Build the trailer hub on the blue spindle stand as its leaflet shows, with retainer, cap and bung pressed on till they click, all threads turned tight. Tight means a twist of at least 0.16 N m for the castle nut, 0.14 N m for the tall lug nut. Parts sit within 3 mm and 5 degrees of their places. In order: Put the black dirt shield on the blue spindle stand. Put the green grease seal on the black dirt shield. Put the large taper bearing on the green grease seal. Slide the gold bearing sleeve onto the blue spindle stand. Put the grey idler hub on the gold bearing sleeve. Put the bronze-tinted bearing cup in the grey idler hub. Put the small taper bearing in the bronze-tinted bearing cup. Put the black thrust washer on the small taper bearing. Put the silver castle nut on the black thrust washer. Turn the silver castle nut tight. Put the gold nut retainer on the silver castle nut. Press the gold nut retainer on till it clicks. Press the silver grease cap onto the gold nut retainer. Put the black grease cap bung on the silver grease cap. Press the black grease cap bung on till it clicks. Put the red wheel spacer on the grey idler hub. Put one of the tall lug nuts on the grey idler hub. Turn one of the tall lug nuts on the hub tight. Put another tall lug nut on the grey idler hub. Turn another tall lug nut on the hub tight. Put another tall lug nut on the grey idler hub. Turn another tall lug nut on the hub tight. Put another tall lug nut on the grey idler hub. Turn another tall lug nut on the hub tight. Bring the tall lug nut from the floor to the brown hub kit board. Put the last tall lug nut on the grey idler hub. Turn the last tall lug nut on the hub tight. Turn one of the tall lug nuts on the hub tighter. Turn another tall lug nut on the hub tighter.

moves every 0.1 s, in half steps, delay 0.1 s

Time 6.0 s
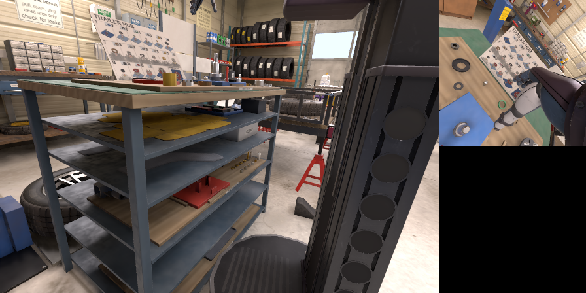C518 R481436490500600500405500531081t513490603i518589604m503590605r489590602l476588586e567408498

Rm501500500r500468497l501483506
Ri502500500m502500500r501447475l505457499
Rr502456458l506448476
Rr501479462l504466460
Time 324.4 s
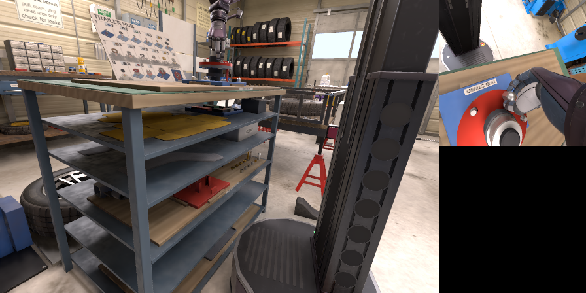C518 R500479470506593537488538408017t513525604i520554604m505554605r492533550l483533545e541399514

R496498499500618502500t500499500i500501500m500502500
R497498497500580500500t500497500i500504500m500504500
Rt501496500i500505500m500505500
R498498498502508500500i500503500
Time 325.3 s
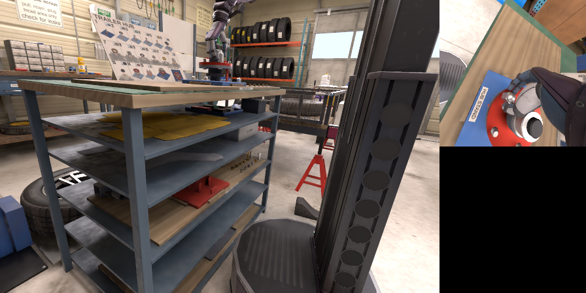C518 R500479470529593524428538441029t513519604i520560604m505560605r492533553l482533547e546401516

Rr500500502l500500502
Rm500501501
Rl500500501
Rr499500501l500500501
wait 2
R503500497500456500500
R505502495500410500500
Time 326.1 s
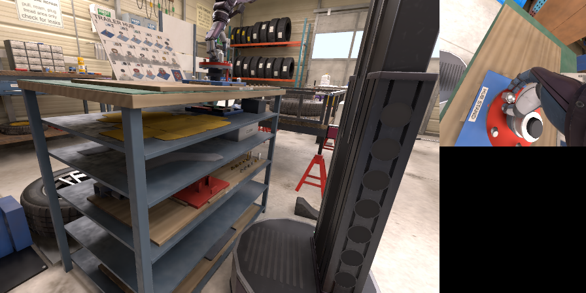C518 R500479470529593524429538441031t512518604i520561605m505562606r491533555l482533550e546401516

R508502493500382500500
R508500493500378500500
R507498497500378500500
R506498499500376500500e470484485
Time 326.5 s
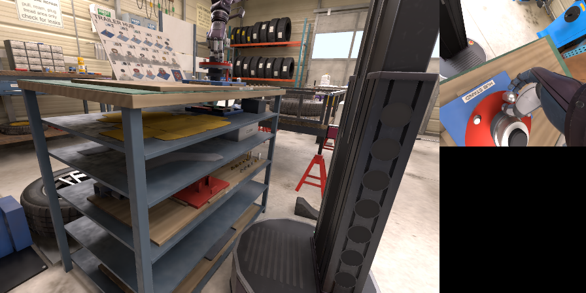C518 R500480470505593537487538408031t512518604i520561605m505562606r491533555l482533550e541399515

R506498499500376500500
R508500500500376500500t500504501i500495500m500494500
R508500502500376500500
R505500503500378500500t500504500i500495500m500494499e477488485
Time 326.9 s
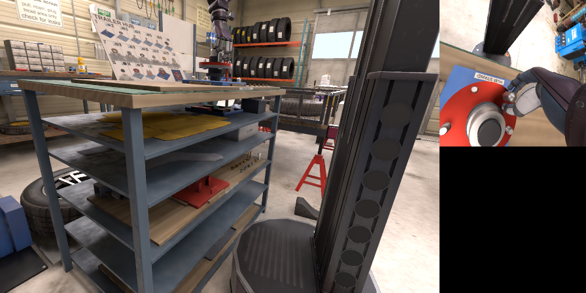C518 R501480470476593529558537427026t513520605i520559605m505558606r491533555l482533550e536397512

R503498505500378500500i500498499m500498499
R501498504502392500500t501507498i500497499m500496498r500501499
R500500498502466500500t501513497i499494499m500494498r500500498l501500498
R499500494500550500500t501516495i499492498m500492497r500500497e505504503
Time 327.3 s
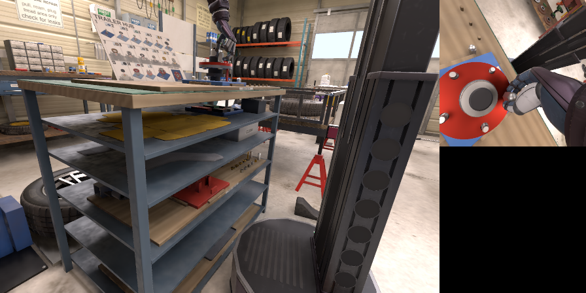C518 R501479470463593506591538485018t514524604i520554605m505555605r491534555l482533550e532395509

R500500492500606500500m500491497
R498500491500622500500t500513496r500500498l501500498
R496500491500624500500t500509497i499497499m500492497r500500498
R493498492500624500500r500500498l500500498e525506518
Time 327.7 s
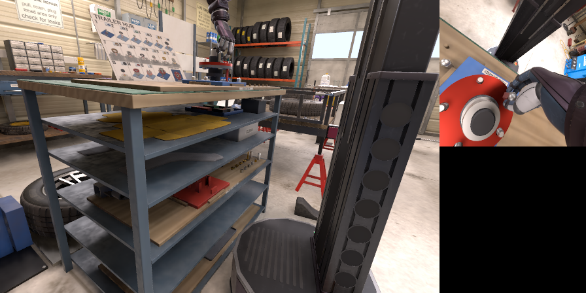C518 R501480470477593529557537427015t513525604i520552604m505555605r492533551l483533547e536397511

R493498494500622500500t500510497m500493498r500500498l500500498e523502517
R493498496500622500500r500500498
R492498498500622500500r500501498l500501498
R492498500500624500500t500508498i500498499m500495498
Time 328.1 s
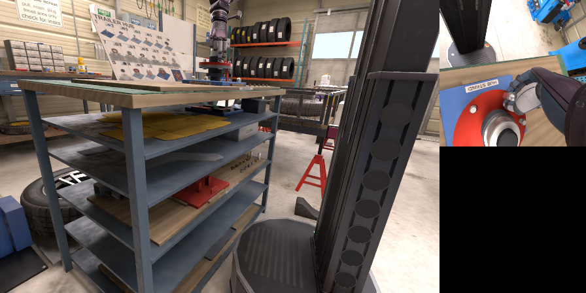C518 R501480470502593537497537407016t513525604i520553604m505555605r492533549l482533545e539397513

R492500500502624500500t500502500i500499500m500498500r500500501l500500501
R492500500502610500500t500499500i500501500m500501500
R496500499500534500500t500497500i500503500m500503500
R503500497500450500500t500495500i500505500m500506500
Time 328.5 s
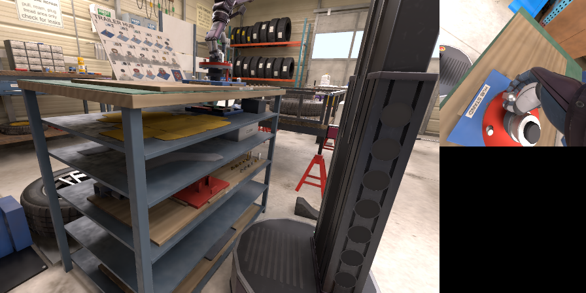C518 R500480470526593527435537434019t513523604i520554605m505555605r492533550l482533545e544400516

R505500495500394500500e472480490
R508500493500380500500
R507498495500378500500t500498500i500502500r500500502l500500501
R509498498500376500500m500501500r500500503
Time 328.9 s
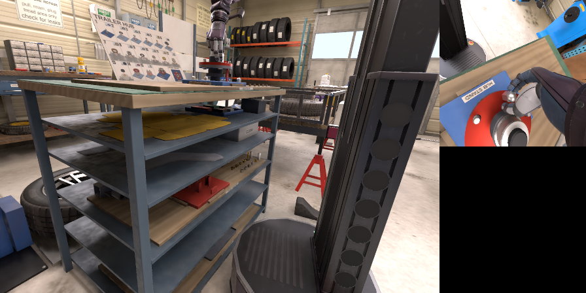C518 R500480470505593537487537408028t513519604i520559605m505561605r492533550l482533545e541398515

R508498500500376500500t499499500i500502501l500500501e473488484
R508498502500376500500t499505500i500497501m500495500r500501504l501500504e471488482
R506500501500376500500e473488482
R505500503500376500500i500494500m500495500
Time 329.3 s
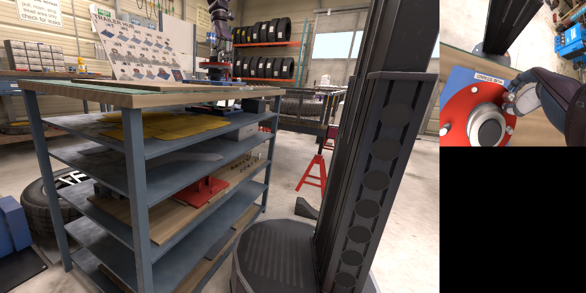C518 R501479470477593529558537427025t512521604i520559606m505559605r492534554l482533548e536396512

R503500503500378500500t500501500i499497500m500499500
R503500505502392500500t501507499i499495499m500496499r500500499l500500499
R500498500502466500500t501513496i499493497m500494497r500500497l500500498e493492496
R499500494500550500500t502516495i499492497m500492497
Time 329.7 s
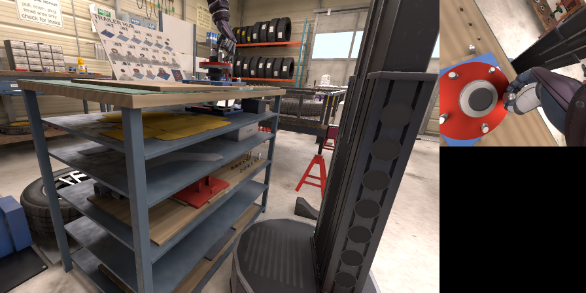C518 R501480470463593506592537485017t513525604i520554605m505555605r492534555l482533549e532395509

R498500491500606500500t501515495r500500498l501500498
R498500491500620500500i499493498m499490496r500500498l501500498e525510518
R496498491500624500500t501515495m499490497r500500498e523506517
R493498492500624500500r500500498l500500498e523504517
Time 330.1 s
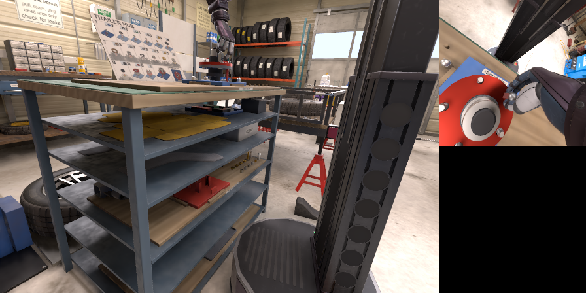C518 R501480470474593527565537433015t513526604i520552604m505555605r492534552l483533547e534396510

R491498494500624502500i499494499r500500498l500500498
R491498496502622502500
R490498498502624500500t499513496i499495499m500492497r500500498l500501498
R492500500500624500500t499509497i499497499m500494498
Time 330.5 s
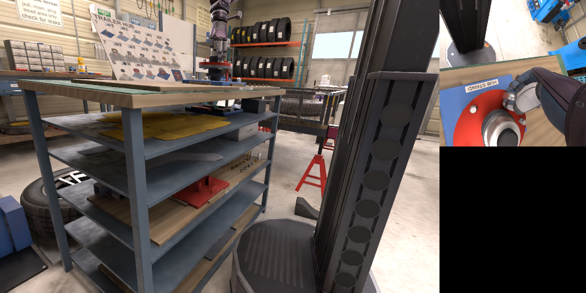C518 R501480470501593537497537407015t514526604i520552605m505555605r492534550l482533545e539397514

R492500500500624500500t500503499i500499499m500498499r500501500l500500501
R493498503500614500500t500499500i500501500m500501500r500500501e526512512
R494498501500578500500t500497500i500503500m500504500
R496500499502538500500t500496500i500505500m500506500
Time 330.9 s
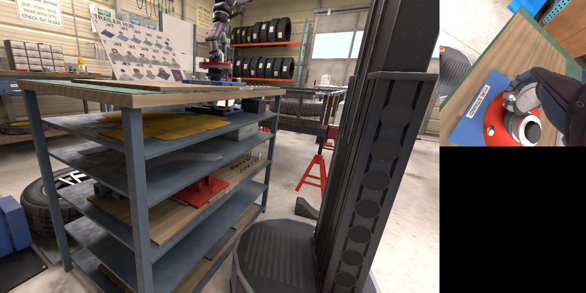C518 R500479470527593525433537435018t514524604i521554605m505556605r492534550l482533545e544400516

Rt500494500i499507500m500505500r500500502l500500501
Rt499494500
R502498498500498500500t499497500l500500501
Ri500501500r500500502l500500501
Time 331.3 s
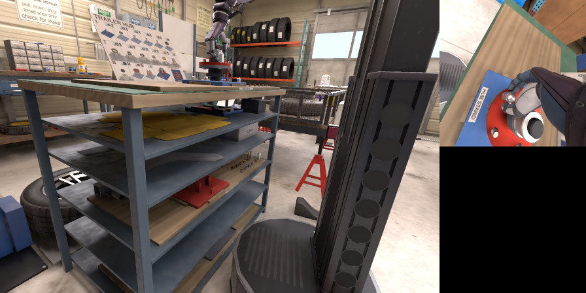C518 R500480470529593523428537442031t513518604i520561605m505561605r492534551l482533546e545400516

Rl500500501
Rl500500501
R501500496500476500500r500500502l500500501
R506502493500434500500l500500501
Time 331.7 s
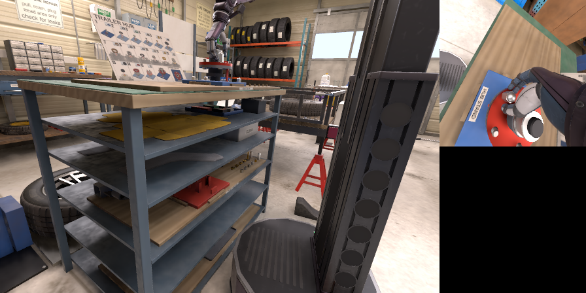C518 R500479470529593524429537441031t513517604i520562605m505561605r492534553l482533547e545400516

R508502491500396500500r500500502l500500503
R508502493502380500500
R507500497502378500500
R507498497500376500500
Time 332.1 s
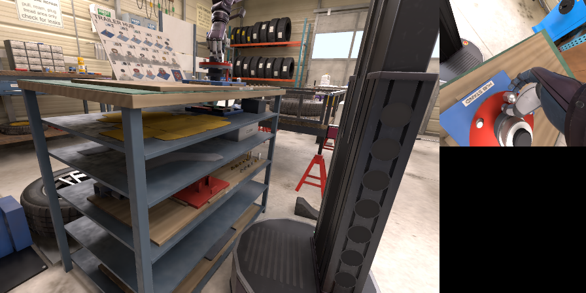C518 R500480470508593537479538410031t513517604i520562605m505561605r492534555l482533550e541398515

R506498499500378500500e471486483
R506498499500378500500
R506500501500376500500t500504500i500496500m500495500
R506500501500376498500
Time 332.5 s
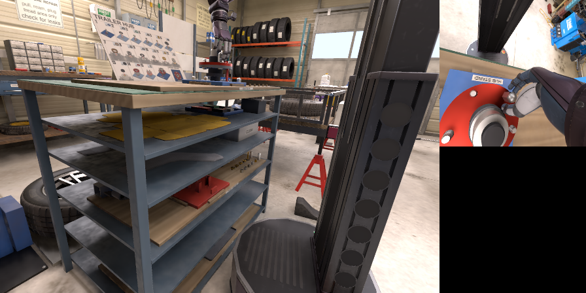C518 R501480470480593532549538422031t513518604i520561605m505561605r492534555l482533550e536396512

R505500503500376500500t500504500i500496500m500495500e475488482
R505498505502376500500t500504500i500496500m500496500
R502498502502424500500i500496500
R501500496500510500500t500501500i500499500
